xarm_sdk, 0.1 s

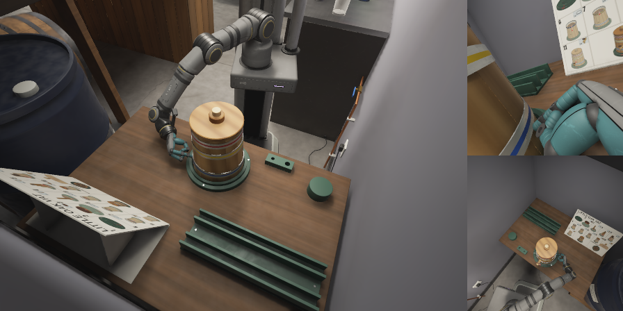R 559 -196 834, 21 93 -32, 98 -22 -1, 0, tips 18 37 67, 14 41 105, 5 37 62. Base. Camera 1113 24 1557, -62 -7 -78, -13 99 2
arm.set_servo_cartesian([559.2, -195.6, 833.8, -178.6, -71.5, 75.9])
arm.set_gripper_position(0)
arm.move_thumb(18.0, 37.2, 67.3)
arm.move_index(14.2, 41.3, 105.0)
arm.move_middle(4.8, 37.0, 62.1)
base.move(0.0, 0.0, 0.0)

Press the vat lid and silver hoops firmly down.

arm.set_servo_cartesian([559.7, -193.0, 839.0, -179.6, -71.8, 77.2])
arm.move_thumb(17.9, 37.1, 67.2)
arm.move_index(15.2, 35.2, 103.1)
arm.move_middle(4.8, 37.0, 62.0)
base.move(0.0, -0.1, 0.0)
